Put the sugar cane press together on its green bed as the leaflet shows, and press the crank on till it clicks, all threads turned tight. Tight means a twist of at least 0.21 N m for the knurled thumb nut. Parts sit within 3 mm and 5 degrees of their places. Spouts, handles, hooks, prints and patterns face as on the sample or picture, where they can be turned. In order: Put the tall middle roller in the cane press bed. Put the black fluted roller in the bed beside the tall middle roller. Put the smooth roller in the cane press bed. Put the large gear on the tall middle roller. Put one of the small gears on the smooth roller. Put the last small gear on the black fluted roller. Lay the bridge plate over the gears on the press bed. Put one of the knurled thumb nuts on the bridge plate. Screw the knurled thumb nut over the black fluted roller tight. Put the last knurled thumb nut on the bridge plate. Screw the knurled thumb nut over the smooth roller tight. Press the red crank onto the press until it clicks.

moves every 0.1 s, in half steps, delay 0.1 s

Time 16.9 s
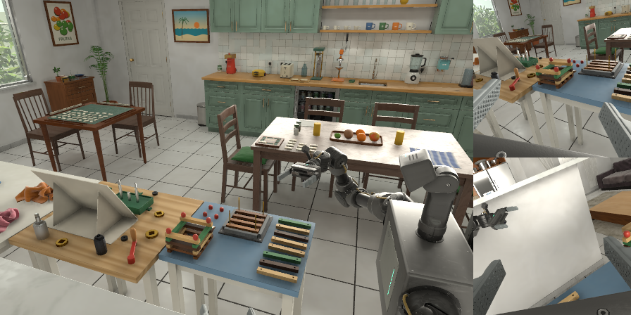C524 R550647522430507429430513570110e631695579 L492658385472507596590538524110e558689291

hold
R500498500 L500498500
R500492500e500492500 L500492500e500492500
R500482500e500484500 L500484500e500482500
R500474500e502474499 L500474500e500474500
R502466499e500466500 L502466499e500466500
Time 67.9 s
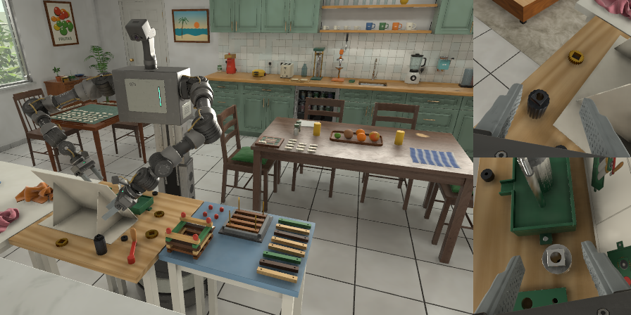C524 R321693608560579486477500403065e237611655 L366682514422562488485500599064e461609557

L468558485
L484530493
L495510498
hold
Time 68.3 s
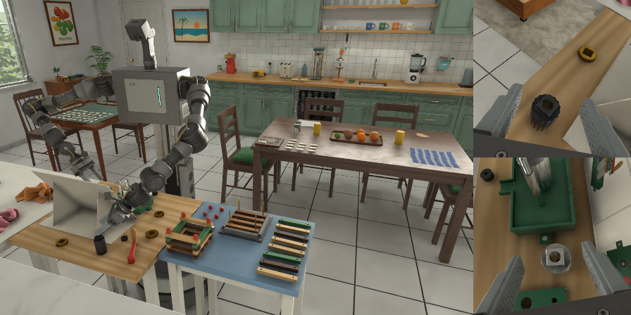C524 R321693608560579486478500403065e237611655 L361692511422562488484500599064e453615559

L500500500
hold
L495514498
L484536498500502500500
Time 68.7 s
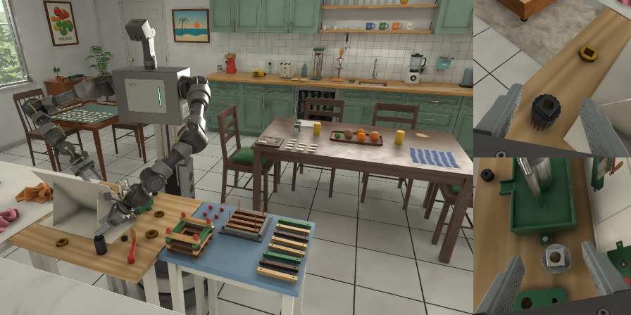C524 R321693608560579486478500403065e237611655 L360693511422562487484500599064e453616559

L480556497
L481564497
L490560497
L496542500
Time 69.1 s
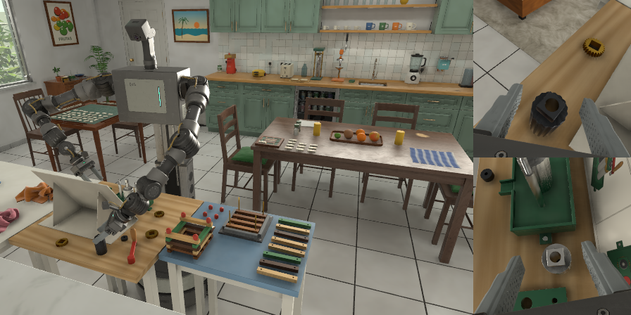C524 R321693608560579486477500403065e237611655 L357704510422562489485500599064e442624563

L500522500
hold
hold
L500500500
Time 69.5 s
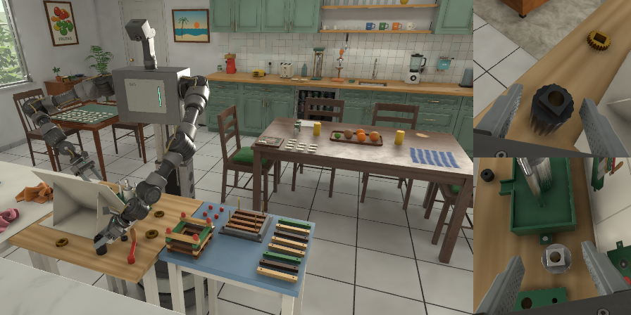C524 R321693608560579486478500403065e237611655 L357707510422562488485500599064e439627565

L500500500500500500460
L500500500500500500460
L501500502500500500460
hold
L500500500500500500460
L500500500500500500490
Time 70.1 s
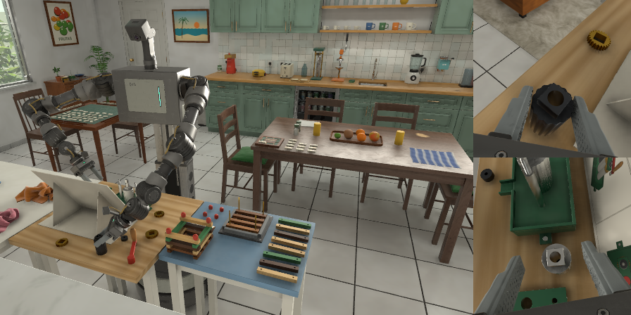C524 R321693608560579486478500403065e237611655 L357707510422562488485500599041e439627565

L500500500500500500490
L500500500500500500490
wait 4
L500484500
L502464499
L508428503
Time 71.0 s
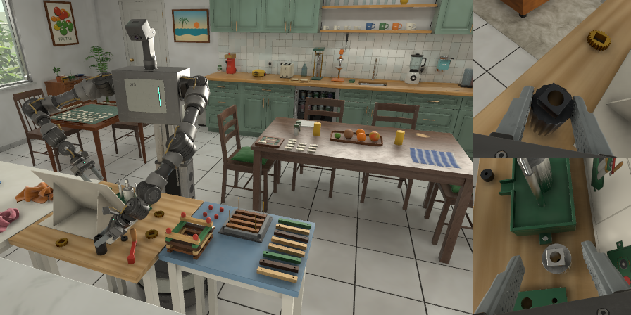C524 R321693608560579486478500403065e237611655 L357707511422562488485500599041e441625563

L524402512
L548398528
L570412541
L583430551e621444497
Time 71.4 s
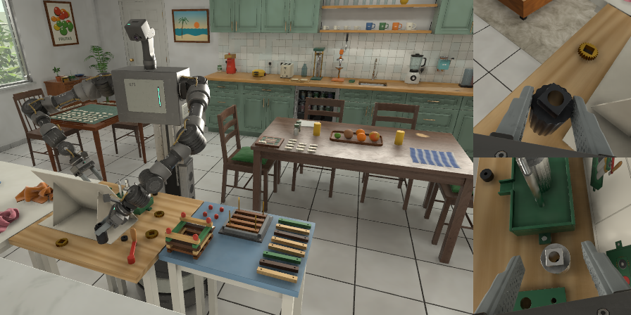C524 R321693608560579486478500403065e237611655 L363690514423562488485500599041e461612558

L588438554e616446506
L591446557
L591450557501500502500
L591452561
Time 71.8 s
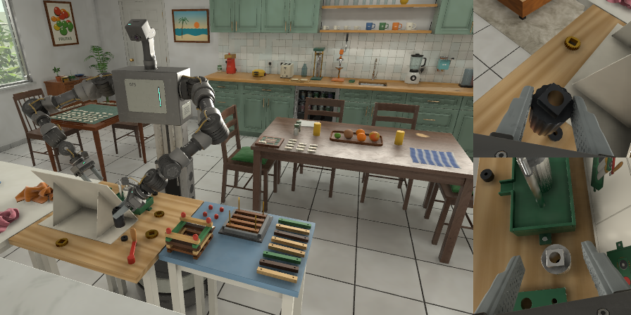C524 R321693608560579486478500403065e237611655 L380679524423562488485500599041e484602561

L588452566
L579456576
L568458585
L543464599501500502500
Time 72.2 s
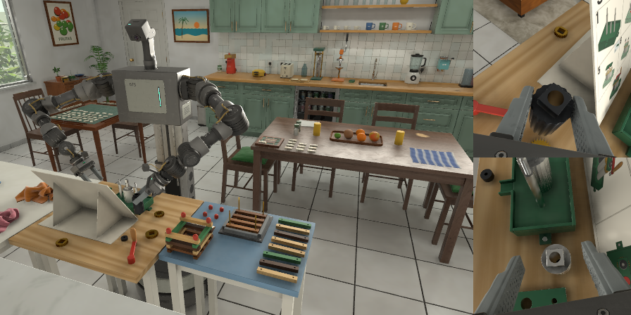C524 R321693608560579486478500403065e237611655 L397671537423562488484500599041e503596570

L519470609e551488536
L490480611
L467488608
L446498603501500502500
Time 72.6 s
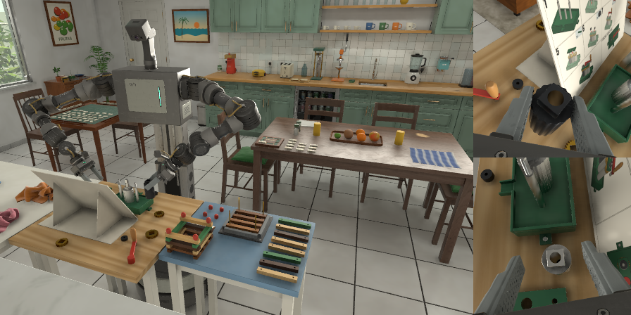C524 R321693608560579486478500403065e237611655 L400667558422562487484500599041e509596574

L433500597
L429504592e434548470
L428504589e425550467
L426506591e413558470
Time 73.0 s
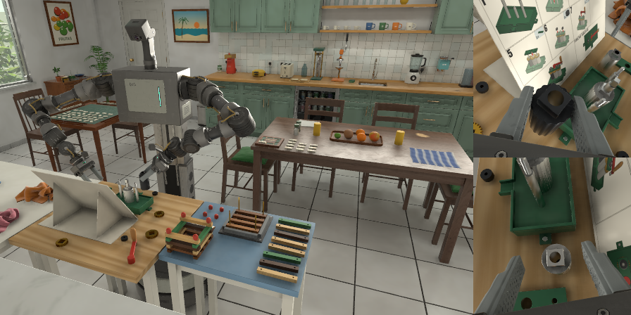C524 R321693608560579486477500403065e237611655 L387667576422562487483500599041e498605568

L428506591e408566478
L439504575e419558487
L456502558501500502500e438546494
L478500530e464528501
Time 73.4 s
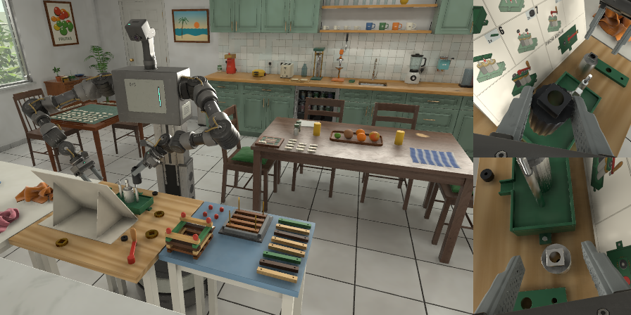C524 R321693608560579486477500403065e237611655 L373669592422562487484500599041e482617565

L494498513
hold
hold
hold
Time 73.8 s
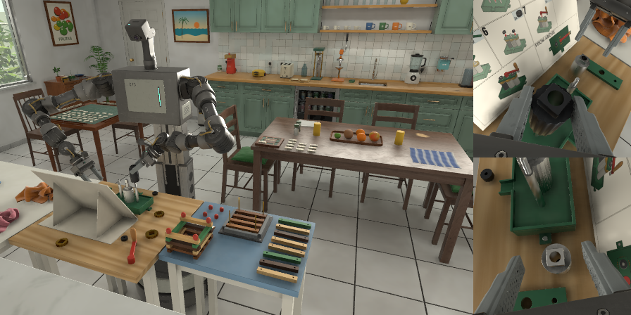C524 R321693608560579486478500403065e237611655 L372669595422561487483499599041e481618565

L496502501497498499500
L494510500
L496526501
L500540500
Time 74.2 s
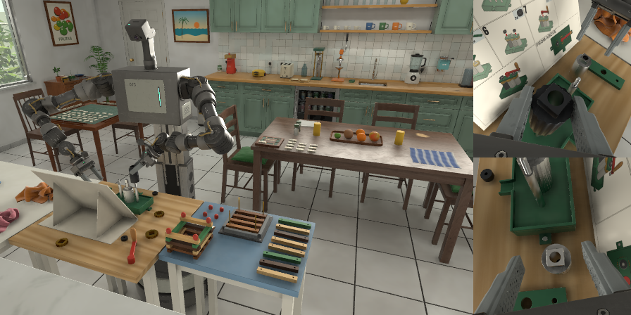C524 R321693608560579486478500403065e237611655 L371671595423562486483501598041e480621566

L503542501
L503536501
L503540501
L501550502e504532522
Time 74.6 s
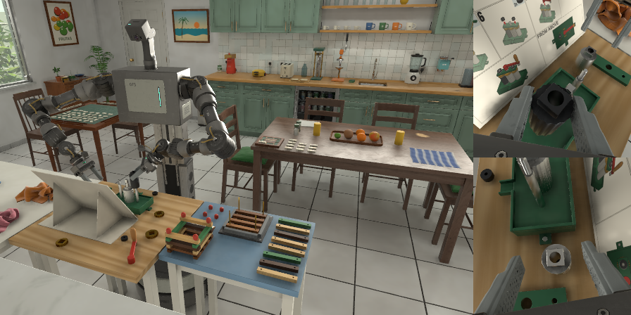C524 R321693608560579486477500403065e237611655 L371679595422562486483500598041e482629571

L501566502
L503572501
L502568499
L502556499
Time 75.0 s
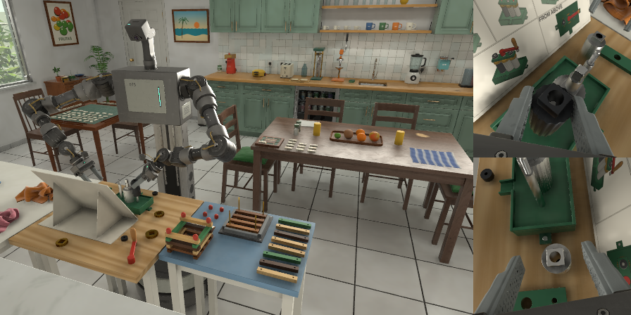C524 R321693608560579486477500403065e237611655 L371693595423562486482500598041e483637577

L500538500
L500522500
L500508500
hold
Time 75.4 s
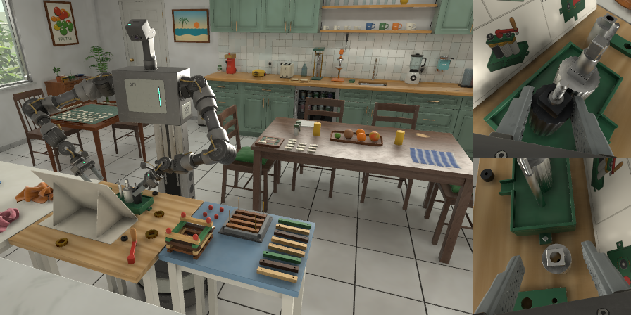C524 R321693608560579486478500403065e237611655 L371700595422561486482500598041e482640579

hold
L500504500499500498512
hold
hold
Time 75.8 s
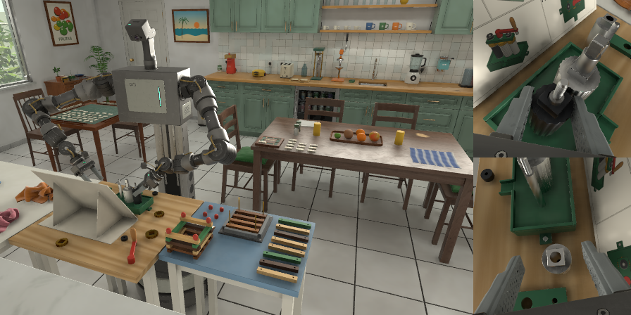C524 R321693608560579486478500403065e237611655 L371700595422561486482501598048e482640579

hold
L503496501
L505484502
L509466501
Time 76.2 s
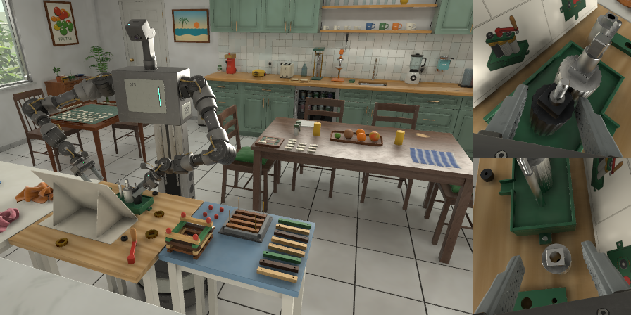C524 R321693608560579486478500403065e237611655 L371700595423562486483501598053e483639579

L517440495502498499500
L533420487502494499500e532446477
L557424469501486497500e554436483
L576438453500480496500e569434494
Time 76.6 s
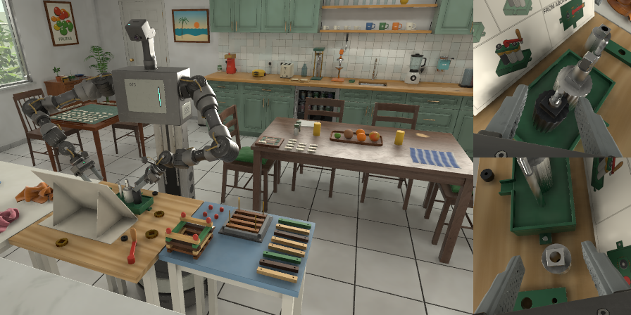C524 R321693608560579486477500403065e237611655 L376688593423562484480500598053e489630575

L588456440502474495500e578436508
L592464434502472495500e579436514
L593472431502472493500e577436521
R502504499 L593478431502472493500e572436525
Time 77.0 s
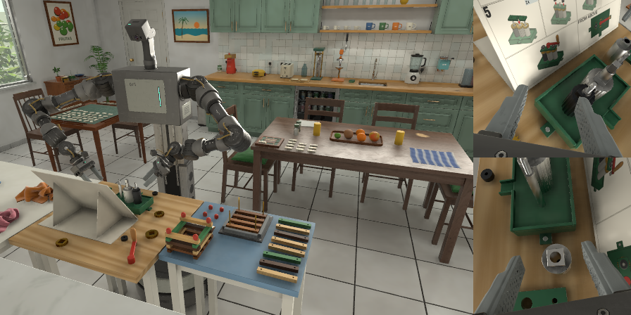C524 R321693608560579486478500403065e237611655 L393679581429565472463500593053e505618578

R510524498 L593480431502472495500e567434527
R520548496500498500500 L593480431502472495500
R519562495 L593480431502472495500
R514562497 L591480432504472494500
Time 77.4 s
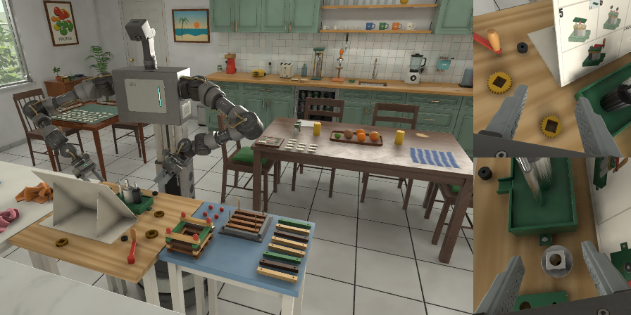C524 R324699608560579486478500402065e240616652 L411675568438568460446501584053e517605584

R506550498 L579484443503476497500
R503532501 L557486458503482497500
R501514502 L532494479501490497500
hold
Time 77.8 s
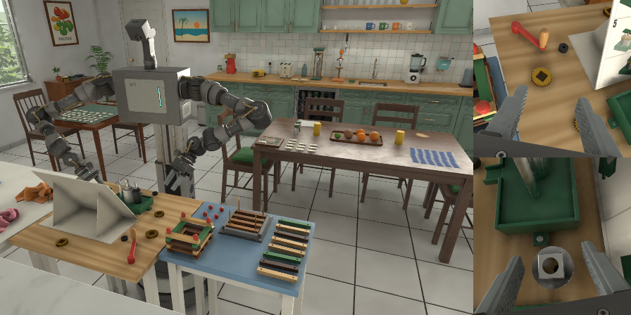C524 R325707607560579487478500402065e242620651 L425672558446570453435500576053e524598589

hold
R500500500501500502460
R500500500500500500460
R500500500500498500460
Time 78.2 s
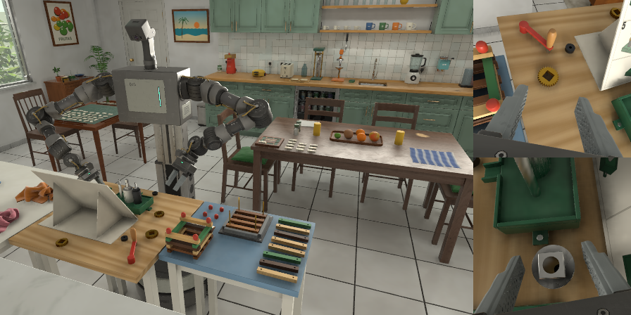C524 R325708607560579487478500402061e242620651 L426672557447571453434500575053e524598589

R500500500500500500460
R500500500500500500460
R500500500500500500490
R500500500500500500490
